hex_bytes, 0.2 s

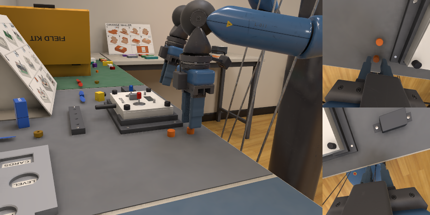R 19 180 886, -24 97 -7, -26 0 96, 25. L 76 204 558, 0 100 0, -35 0 94, 28. Base. Camera 238, 1 30 95, 100 -3 0

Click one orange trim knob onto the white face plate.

800800800800800800BCB8047FE893800800800B45800800800
